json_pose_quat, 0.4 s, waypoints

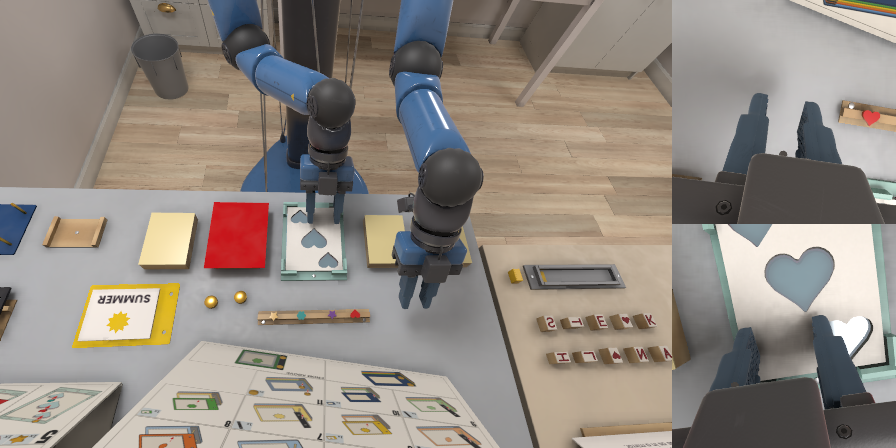R 540 23 890, 39 0 -92, -1 -100 0, 42. L 724 168 935, 46 0 -89, 0 -100 0, 25. Base. Camera 869 -24 1459, -47 11 -87, 4 99 10
{"right": {"position": [0.540, 0.023, 0.890], "rotation": [0.002, 0.980, -0.003, 0.198], "gripper": 0.042}, "left": {"position": [0.724, 0.168, 0.935], "rotation": [0.001, -0.972, -0.001, -0.234], "gripper": 0.025}, "base": [0.000, 0.000, 0.000]}

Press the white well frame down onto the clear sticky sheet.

{"right": {"position": [0.527, -0.015, 0.890], "rotation": [0.001, 0.979, -0.002, 0.205]}, "left": {"position": [0.724, 0.169, 0.935]}}
